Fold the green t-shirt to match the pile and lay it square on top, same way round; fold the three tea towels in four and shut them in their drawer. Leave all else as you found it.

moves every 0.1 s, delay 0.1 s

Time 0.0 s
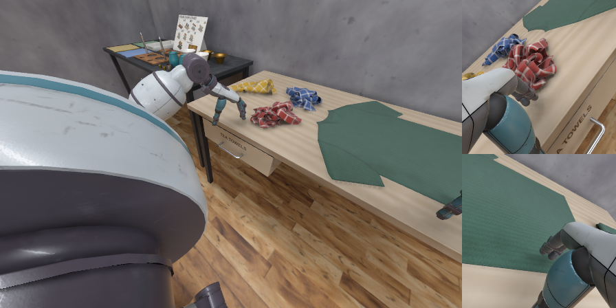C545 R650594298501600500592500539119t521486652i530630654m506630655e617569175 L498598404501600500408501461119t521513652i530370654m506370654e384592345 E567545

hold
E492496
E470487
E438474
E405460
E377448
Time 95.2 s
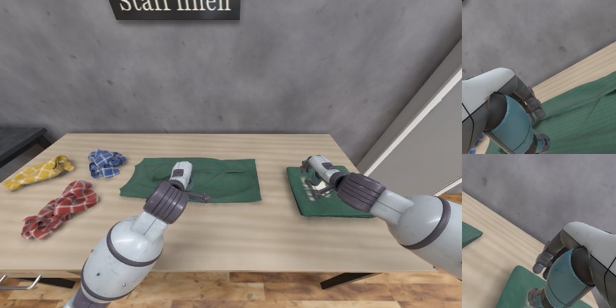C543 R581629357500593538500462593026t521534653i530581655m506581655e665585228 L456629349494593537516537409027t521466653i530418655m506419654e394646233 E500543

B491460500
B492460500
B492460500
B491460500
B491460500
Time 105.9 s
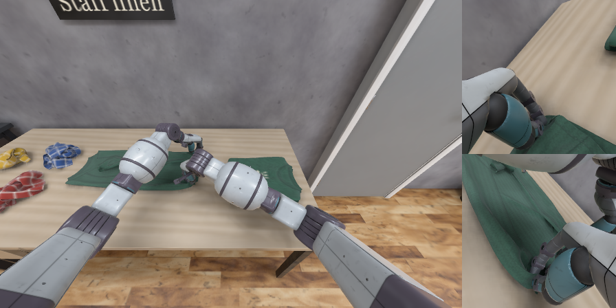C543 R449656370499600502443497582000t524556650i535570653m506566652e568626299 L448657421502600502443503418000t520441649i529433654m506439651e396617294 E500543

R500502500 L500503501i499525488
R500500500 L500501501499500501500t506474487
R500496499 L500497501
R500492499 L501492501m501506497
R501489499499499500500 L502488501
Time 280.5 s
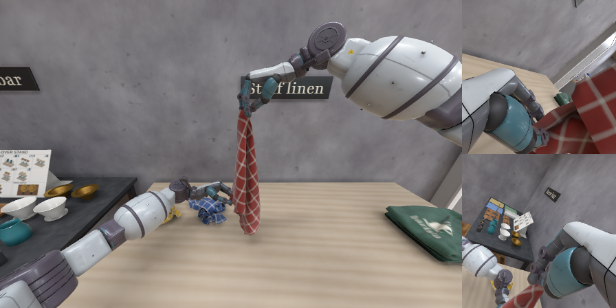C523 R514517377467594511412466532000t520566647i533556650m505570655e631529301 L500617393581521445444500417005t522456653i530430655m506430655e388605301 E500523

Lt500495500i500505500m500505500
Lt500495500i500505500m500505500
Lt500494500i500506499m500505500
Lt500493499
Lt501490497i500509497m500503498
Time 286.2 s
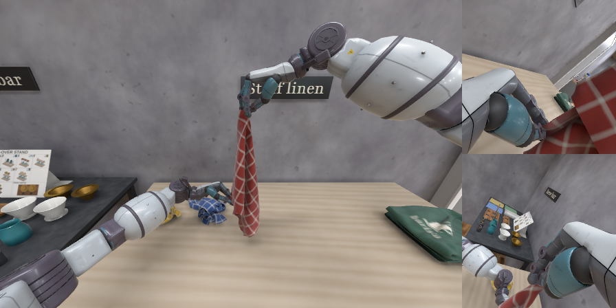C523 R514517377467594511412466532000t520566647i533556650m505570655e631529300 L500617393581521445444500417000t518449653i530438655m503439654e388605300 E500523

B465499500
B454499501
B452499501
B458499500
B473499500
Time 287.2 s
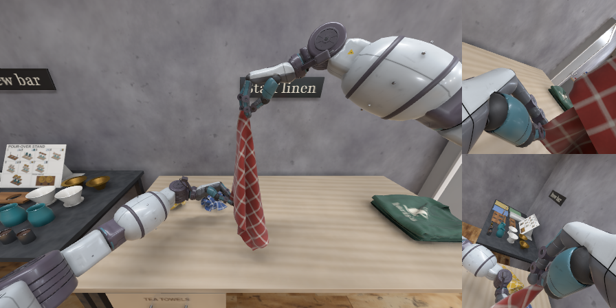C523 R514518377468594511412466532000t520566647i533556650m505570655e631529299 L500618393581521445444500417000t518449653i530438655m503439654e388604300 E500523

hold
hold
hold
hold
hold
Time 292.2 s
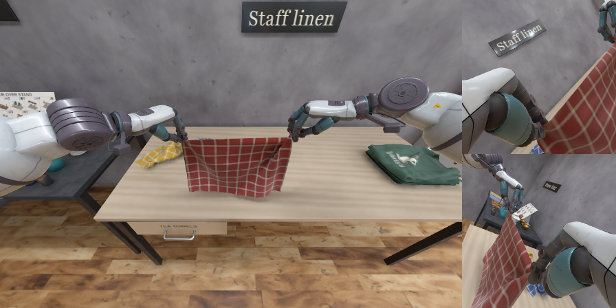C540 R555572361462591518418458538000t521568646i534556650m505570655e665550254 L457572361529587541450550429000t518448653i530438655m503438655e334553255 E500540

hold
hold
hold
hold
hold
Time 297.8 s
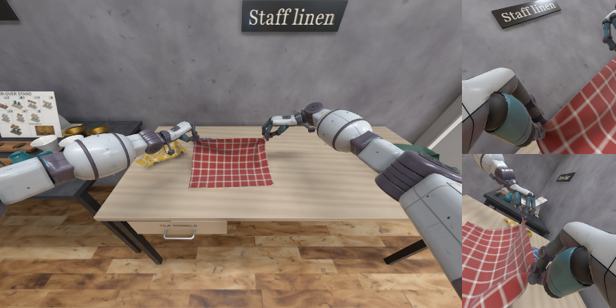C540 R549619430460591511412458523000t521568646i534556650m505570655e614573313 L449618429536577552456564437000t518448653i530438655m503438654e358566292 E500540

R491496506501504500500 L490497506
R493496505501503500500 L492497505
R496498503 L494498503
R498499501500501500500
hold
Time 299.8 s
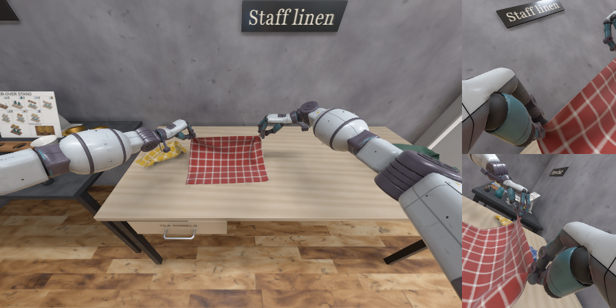C540 R545619432460591513413458527000t521568646i534556650m505570655e613574313 L445619431537577553456564437000t518448653i530438655m503438654e358563293 E500540

R499513493500497501500 L498513490
R499514491500496500500 L498515487
R499512489500496500500 L498512485500500500500
R499509486500496500500 L498510482
R500507484500496500500 L499507480499500500500
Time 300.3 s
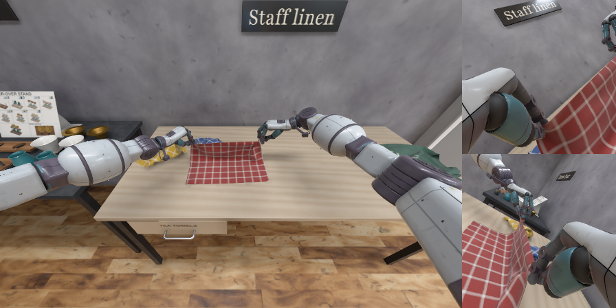C540 R544625427459591510412458521000t521568646i534556650m505570655e614577311 L444626424536577553456564437000t518448653i530438655m503438654e355572286 E500540

R500505482500497500500 L499505479
R500505481499497500500 L499505478
R500505481499496500500 L499506478499500501500
R500506482 L499506479
R500508483500497501500 L499508480
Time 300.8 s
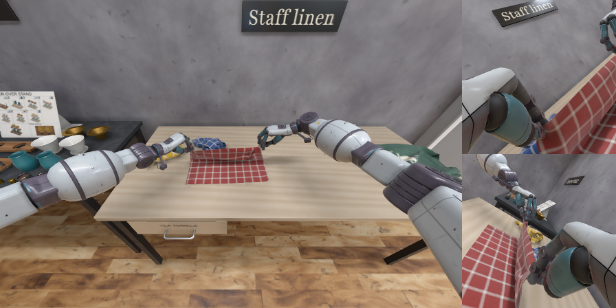C540 R544628417459591508411458516000t521568646i534556650m505570655e620580306 L444628413535578552456563436000t518448653i530438655m503438654e351579277 E500540

R500510483500497501500 L499510481
R500510484500497500500 L500511481
R499511484499497500500 L500512481499500500500
R500513484499497500500 L499513482
R499512485500497500500 L499512483
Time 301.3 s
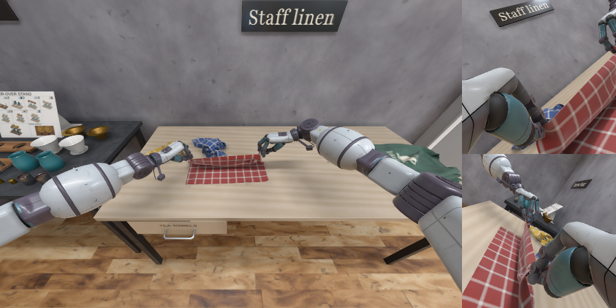C540 R543634409458591506410458511000t522569646i534556650m505569654e624583301 L444634403535578551456562435000t518448653i530438655m503438654e349587267 E500540

R499513485500497500500t504517490 L499514483499501501500
R499514484500497501500 L499514484
R500515485500497501500 L500514485
R500515485499497500500 L500516485
R499515485499497500500 L499515486
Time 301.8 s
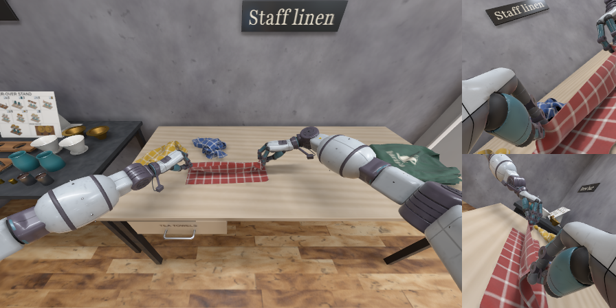C540 R543642400458590504410457507000t522570646i534556650m505569654e627587297 L443642395535579550455561435000t518448653i530438655m503438654e348593260 E500540

R499516486500496500500 L499516486499500500500
R499517487500496500500 L500516487499500501500
R499517488500496500500 L499516488499500501500
R499515489500496500500 L499516489
R499513491500496500500 L499513491499500500500
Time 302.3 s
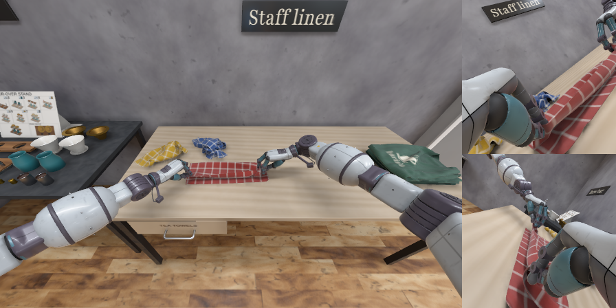C540 R543650394457590501410457500000t522570645i534556650m505568654e627590295 L443651388534580549454560434000t518448653i530438655m503438654e348598254 E500540

R499510493499496500500 L499510493
R500507496 L499507495
R500504498 L499504498500500501500
R500502499500499499500 L500501499
hold
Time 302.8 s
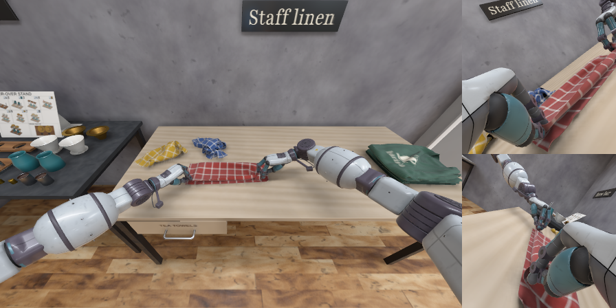C540 R542654391458591499410457497000t522570645i534556650m505568654e626592295 L443654386533581549454559434000t518448653i530438655m503438654e348599252 E500540

R500499500500500500500
hold
R500498501501500500500 L500499501
R500494503502500500500 L500496503
R500490504504500500500 L500492506500500499500
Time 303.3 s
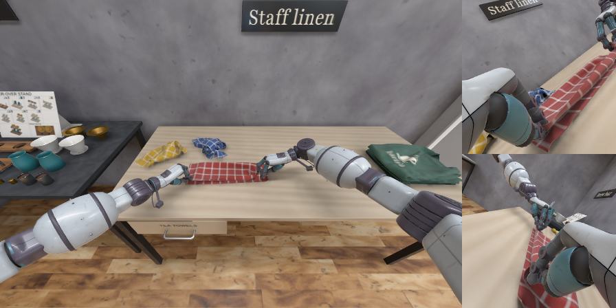C540 R542652392458591500410458496000t522570645i534556650m505568654e626591295 L443653386533581548454559434000t518448653i530438655m503438654e348599253 E500540

R500487506506500500500 L500489508
R500485508507500500500 L501488509
R499483510508500500500 L501488510501500500500
R499484511509500500500 L501487512
R499485512509500500500 L501488512500500499500
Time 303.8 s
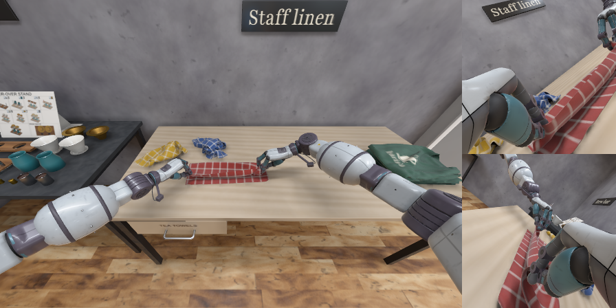C540 R542644397458590512409459490000t522570645i534556650m505568654e629589294 L443647391534580549454560434000t518448653i530438655m503438654e348595257 E500540

R500485514508500500500e500494503 L500489511500500499500
R500485516508500501500e498494505 L500489511
R499486516508500501500 L500489512501500500500
R499489516508500500500 L501490512
R499491518508500500500 L501491511501500499500
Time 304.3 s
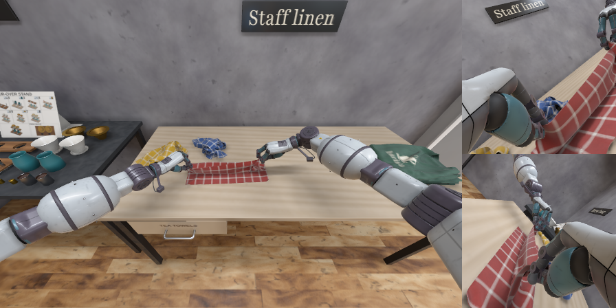C540 R542637406457587525410460484000t522570645i534556650m505568654e627587297 L443641398535580550455561434000t518448653i530438655m503438654e348591263 E500540

R500493519508500500500 L500491511
R500495519507500500500 L500493511
R499496519507501500500 L500493511
R499498519506501500500 L500494511
R500499520506500500500 L500494511
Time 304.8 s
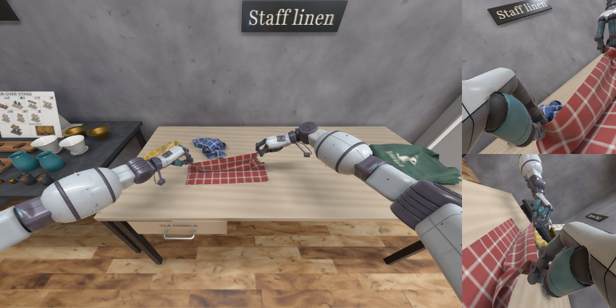C540 R541635416457583536410462479000t522570645i534556650m505568654e622587301 L444637404536579550455561435000t518448653i530438655m503438654e349587269 E500540

R499498520506500500500 L500494510
R499500518505501499500 L500496509
R500500514504501499500 L500497507
R500499511503500500500 L500498505
R500499507502500500500 L500499503
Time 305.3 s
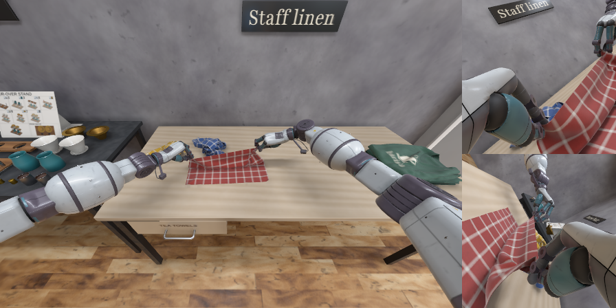C540 R541634425457579543410464476000t522570645i534556650m505568654e616587305 L444635408536579550455561435000t518448653i530438655m503438654e350584273 E500540

R500500503
hold
hold
R501498502502500500500 L500497502
R501496504503500500500 L500494506
R501495506504500500500 L500492510
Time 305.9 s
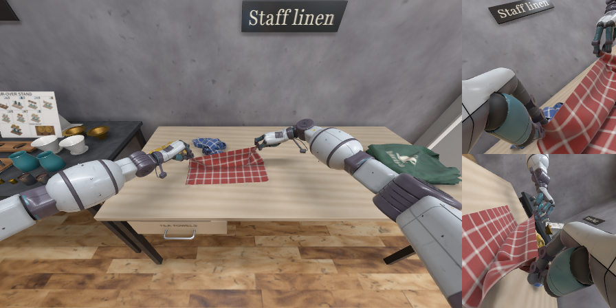C540 R541633427457578545410465475000t522570645i534556650m505568654e616587306 L444634410536579550456562435000t518448653i530438655m503438654e351582274 E500540

R502494508505500499500 L500491512
R502494510506500499500 L500490514
R502493512507501500500 L499489515501500501500
R502495513507501500500 L499490515
R502496513506500500500 L500492516
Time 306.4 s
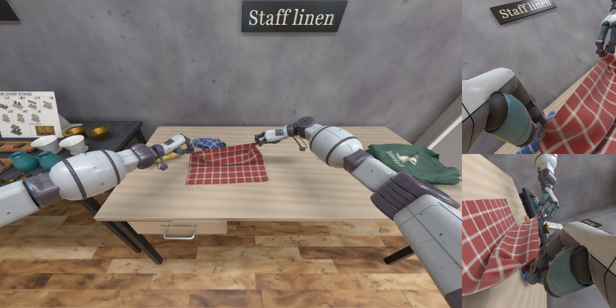C540 R542630433458573554410468472000t522570645i534556650m505568654e614587307 L444629417535579551455562436000t518448653i530438655m503438654e352575281 E500540

R502497514505500500500 L500493518
R502498516503500499500 L500494519
R502498517 L500494520
R502498517501501500500 L500495520
R502501513 L500498514
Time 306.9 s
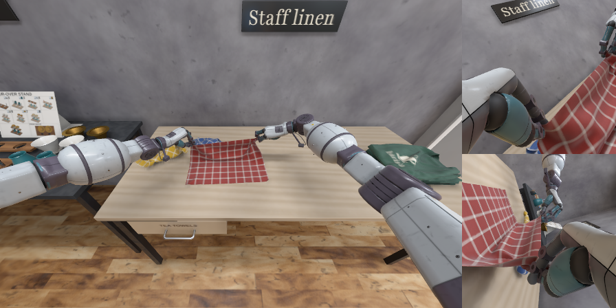C540 R543628441457570557410469470000t522570645i534556650m505568654e606585313 L445626427535579551455562436000t518448653i530438655m503438654e357566291 E500540

R501504507 L500501508
R501512502500500499500 L500506502
R501518500 L500508500
R501517496 L499509497
R502512493 L499507495
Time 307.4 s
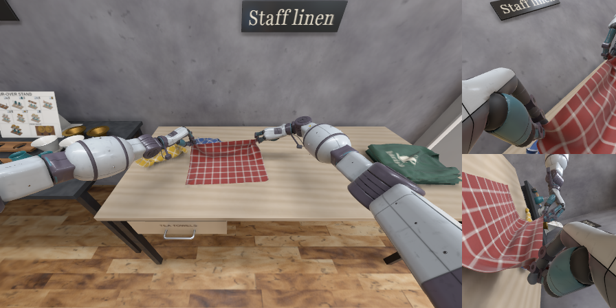C540 R543635443458570557410470470000t522570645i534556650m505568654e602587314 L445629429535579551455562435000t518448653i530438655m503438654e359567293 E500540

R502506488 L500504492
R501503484 L500502489
R501502485 L500502489
R500500489 L500501492
R501500495
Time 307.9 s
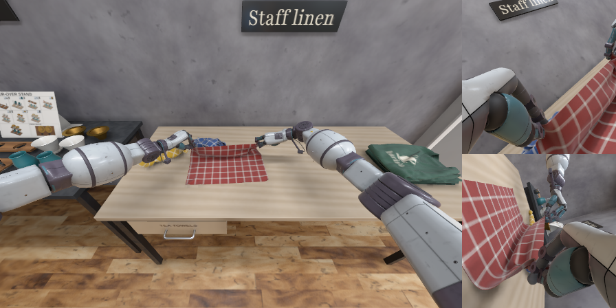C540 R543637437458570558409470470000t522570645i534556650m505568654e610590308 L445630425535579551455562436000t518448653i530438655m503438654e356572289 E500540

hold
hold
R500500500
hold
R500500498 L499500497
R500501495 L499502495
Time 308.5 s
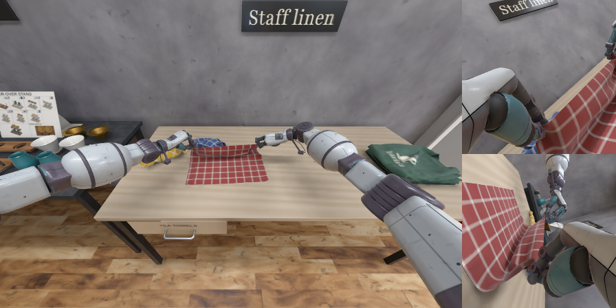C540 R543637436458570557409470470000t522570645i534556650m505568654e611590308 L445630425535579551455562436000t518448653i530438655m503438654e356572288 E500540

R501502491 L500504491
R501502487 L500505488
R501503485 L499507484500501500500
R500504483 L500507483
R501505483 L500507483
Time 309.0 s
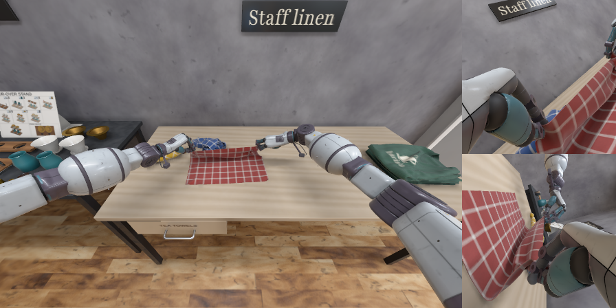C540 R543638430458570557409470470000t522570645i534556650m505568654e617592302 L444633419535579551455562436000t518448653i530438655m503438654e354577282 E500540

R501505483 L500509483
R501506483 L499508483
R500506483 L500509483
R501506483 L500509483
R501507483 L500509483
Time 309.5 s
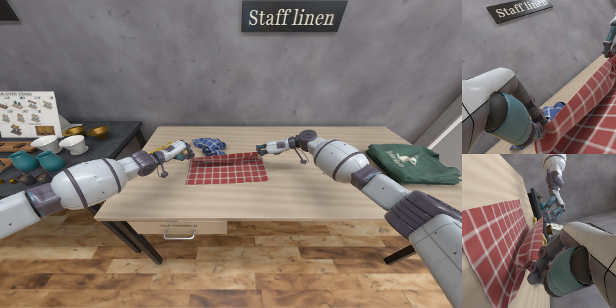C540 R543641421458570558409470470000t522570645i534556650m505568654e624595295 L445638409535579551455562436000t518448653i530438655m503438654e351585273 E500540

R501507484 L499509484
R500508483 L499510484
R500508483 L500510484
R501508484 L500510484
R501508484 L500510484499500500500
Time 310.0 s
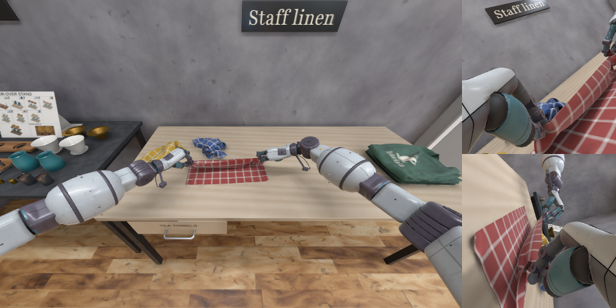C540 R544646412458570558409470470000t522570645i534556650m505568654e630597288 L444643401535579551455562436000t518448653i530438655m503438654e350592265 E500540

R500508484 L500510484
R500509483 L499511484
R500508484 L499512485
R501508484 L500511485499500501500
R501508484 L500511485
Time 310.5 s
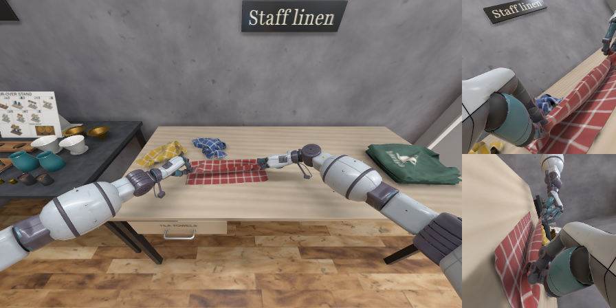C540 R543650404458570558409470470000t522570645i534556650m505568654e634599282 L444649392535579550455561435000t518448653i530438655m503438654e349597257 E500540

R501508485 L499511486
R500507486 L499510487499501500500
R501505489 L499508490
R501503492 L499505493499500501500
L500504495
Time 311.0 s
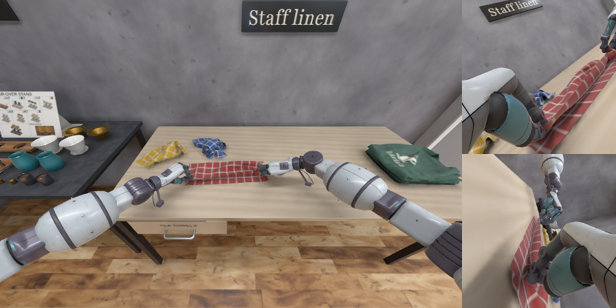C540 R544653397458570558409470470000t522570645i534556650m505568654e637600277 L444654386534581548454559434000t518448653i530438655m503438654e348600252 E500540

R500501498
hold
R500500500499500500500
L499500500
hold
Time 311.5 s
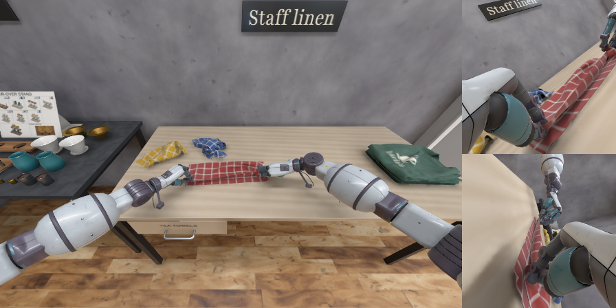C540 R544654396458571557409470471000t522570645i534556650m505568654e637600277 L444654385534581548453559434000t518448653i530438655m503438654e348600252 E500540

hold
hold
R501498499499501502500
R501497499498503504500
R501496499497506505500
R500494498497507506500
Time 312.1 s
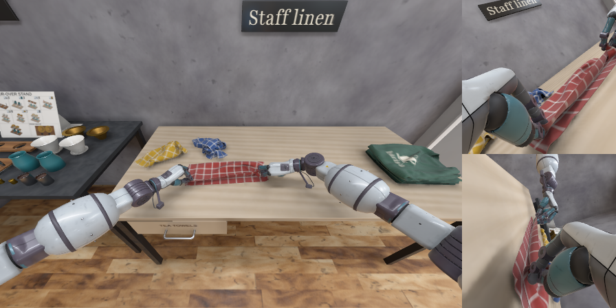C540 R544653396457570557410465476000t522570645i534556650m505568654e638600275 L444654385534581548453559434000t518448653i530438655m503438654e348600252 E500540

R501493497496508507500
R501494497495509508500
R501494498495509509500
R501495497495509509500
R501496497495509508500
